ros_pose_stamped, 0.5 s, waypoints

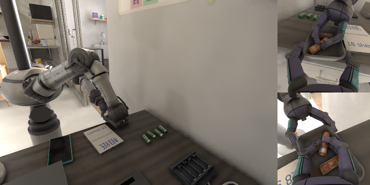R 292 -318 21, 32 74 -60, 93 -37 5, 5, tips 0 -8 96, 8 5 95, -8 11 97. L 283 -300 17, 14 -94 -32, -99 -15 0, 67, tips 0 39 97, 8 -40 97, -8 -37 97. Camera 29 -843 381, 56 74 -37, 81 -59 4
right_pose: {position: {x: 0.2918, y: -0.3182, z: 0.0213}, orientation: {x: -0.733, y: -0.511, z: -0.383, w: 0.235}}
right_gripper: {position: 0.0046}
right_thumb: {thumb_x: 0.0000, thumb_y: -0.0082, thumb_z: 0.0962}
right_index: {index_x: 0.0076, index_y: 0.0049, index_z: 0.0949}
right_middle: {middle_x: -0.0076, middle_y: 0.0107, middle_z: 0.0972}
left_pose: {position: {x: 0.2834, y: -0.3004, z: 0.0173}, orientation: {x: 0.618, y: -0.530, z: 0.442, w: 0.378}}
left_gripper: {position: 0.0669}
left_thumb: {thumb_x: 0.0000, thumb_y: 0.0394, thumb_z: 0.0966}
left_index: {index_x: 0.0076, index_y: -0.0404, index_z: 0.0972}
left_middle: {middle_x: -0.0076, middle_y: -0.0371, middle_z: 0.0973}

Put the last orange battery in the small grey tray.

right_pose: {position: {x: 0.2918, y: -0.3182, z: 0.0212}, orientation: {x: -0.733, y: -0.511, z: -0.383, w: 0.235}}
right_gripper: {position: 0.0065}
right_thumb: {thumb_x: 0.0000, thumb_y: -0.0092, thumb_z: 0.0962}
right_index: {index_x: 0.0076, index_y: 0.0057, index_z: 0.0950}
right_middle: {middle_x: -0.0076, middle_y: 0.0117, middle_z: 0.0971}
left_pose: {position: {x: 0.2833, y: -0.3004, z: 0.0176}, orientation: {x: 0.617, y: -0.530, z: 0.442, w: 0.378}}
left_gripper: {position: 0.0521}
left_thumb: {thumb_x: 0.0000, thumb_y: 0.0304, thumb_z: 0.0977}
left_index: {index_x: 0.0076, index_y: -0.0298, index_z: 0.0983}
left_middle: {middle_x: -0.0076, middle_y: -0.0278, middle_z: 0.0980}
